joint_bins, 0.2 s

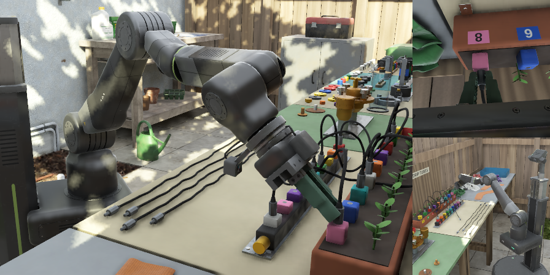R joints 75 55 33 23 49 -32, 274 -810 119, 45 -59 -67, 79 62 -1, 12. Torso joints 266. Base. Camera -136 -1300 405, 38 88 -28, 92 -39 1

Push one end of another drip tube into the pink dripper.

128 129 128 129 128 128 0 128 128 128 128
